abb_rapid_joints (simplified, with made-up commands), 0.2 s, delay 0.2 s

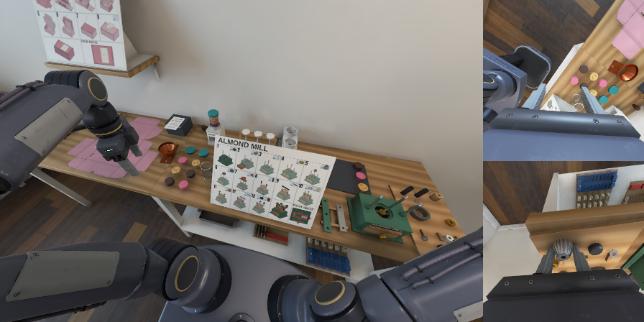R joints 43 42 -48 68 58 63 81, 338 -708 29, 42 0 -91, 2 100 0, 36. L joints -3 -15 -20 98 -24 90 103, 272 407 281, 0 -1 -100, 87 50 -1, 70. Torso joints 497. Base. Camera 46 18 657, 63 16 -76, 24 -97 0
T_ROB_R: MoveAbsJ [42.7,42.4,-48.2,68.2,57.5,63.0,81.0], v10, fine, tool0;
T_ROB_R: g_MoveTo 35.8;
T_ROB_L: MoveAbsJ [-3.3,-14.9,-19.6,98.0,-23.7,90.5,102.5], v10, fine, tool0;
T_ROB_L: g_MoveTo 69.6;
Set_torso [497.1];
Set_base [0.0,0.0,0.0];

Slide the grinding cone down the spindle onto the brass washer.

T_ROB_R: MoveAbsJ [32.8,33.6,-52.0,75.4,51.5,62.4,85.7], v300, fine, tool0;
T_ROB_R: g_MoveTo 29.6;
